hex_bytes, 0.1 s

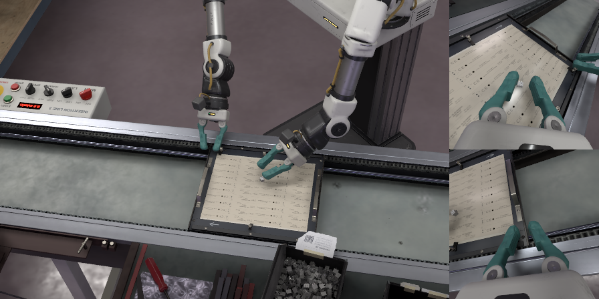R -116 1114 973, -15 65 -75, -98 0 20, 14. L 20 1093 873, -82 50 -27, -31 0 95, 18. Camera 1191, -5 76 65, 100 7 0

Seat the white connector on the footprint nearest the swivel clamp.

7F27FE80B7FF80A7FECD37DA7FB817800800800C0B
